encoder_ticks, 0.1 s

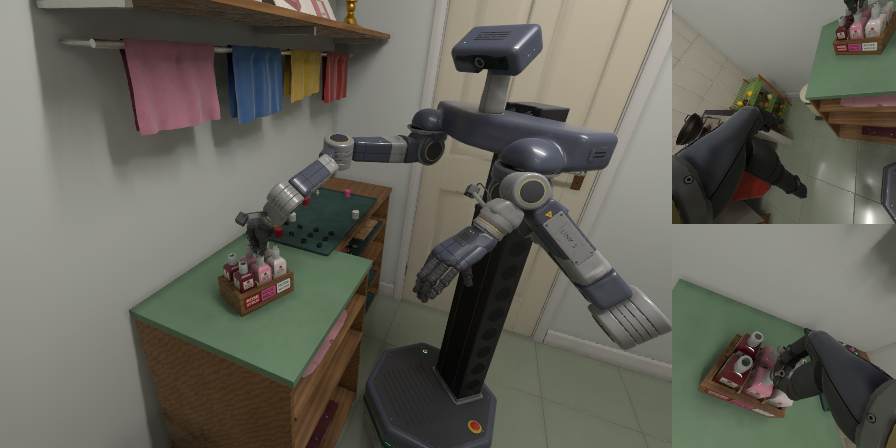R joints -6 89 -102 40 60 -98 111, 640 -85 171, 2 -7 -100, 41 -91 7, 4, tips 16 35 124, 24 54 125, 7 54 125, -10 43 56, -22 42 51. L joints 101 63 -54 144 79 -101 28, 293 294 264, 0 0 -100, -100 0 0, 96, tips 15 12 123, 21 -106 124, 4 -106 125, -13 -107 122, -28 -104 102. Torso joints 580. Base. Camera 677 765 678, -26 -85 -45, -96 28 4
1983,3058,892,2504,2732,938,3311,4,16,35,124,24,54,125,7,54,125,-10,43,56,-22,42,51,3194,2760,1432,3686,2948,895,2367,96,15,12,123,21,-106,124,4,-106,125,-13,-107,122,-28,-104,102,580,0,0,2048

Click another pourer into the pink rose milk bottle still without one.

1975,3039,890,2487,2725,954,3311,0,16,46,121,23,50,123,6,48,122,-10,43,56,-21,42,51,3188,2762,1428,3683,2943,896,2370,96,15,12,123,21,-106,124,4,-106,125,-13,-107,122,-28,-104,102,579,0,0,2048
